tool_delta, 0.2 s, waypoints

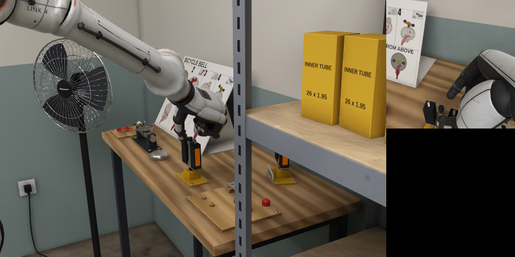R -15 362 1120, -23 85 48, 89 -3 46, 20, tips 21 37 177, 21 96 178, 9 62 105, -14 57 93, -31 56 84. Camera 506, -1 30 95, 100 4 0

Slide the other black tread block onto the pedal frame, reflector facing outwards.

R508500501502494498499i500499500m500500500r500500500l500500500
